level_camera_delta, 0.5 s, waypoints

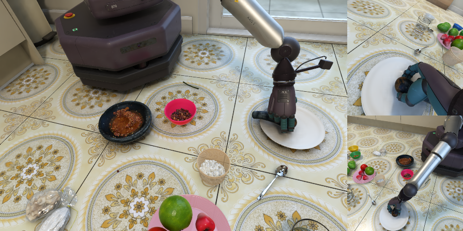R 335 563 460, 30 95 7, -33 17 -93, 40, tips 16 18 124, 23 72 125, 6 72 125, -10 40 59, -21 40 54. Camera 592, -6 73 68, 100 9 0

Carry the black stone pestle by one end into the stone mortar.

R494425500500499500485t503541485i498479494m500479492r499502497l500501498
